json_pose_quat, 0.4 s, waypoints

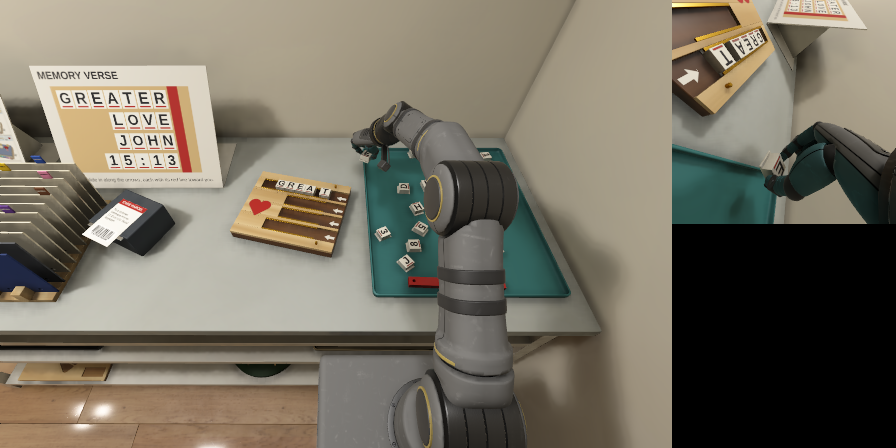R 675 75 76, 34 -23 -91, 55 84 0, 11, tips 13 23 104, 14 56 105, 5 37 56. Base. Head 0 53. Camera 15 159 633, 61 0 -80, 0 -100 0
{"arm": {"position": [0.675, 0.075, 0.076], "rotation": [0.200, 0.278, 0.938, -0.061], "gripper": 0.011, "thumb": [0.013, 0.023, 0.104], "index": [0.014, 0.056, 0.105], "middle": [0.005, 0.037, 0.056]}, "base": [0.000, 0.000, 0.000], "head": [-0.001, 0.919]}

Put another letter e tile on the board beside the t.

{"arm": {"position": [0.576, 0.129, 0.078], "rotation": [0.164, 0.151, 0.974, -0.029], "gripper": 0.000, "thumb": [0.014, 0.034, 0.101], "index": [0.014, 0.045, 0.102], "middle": [0.005, 0.037, 0.054]}}
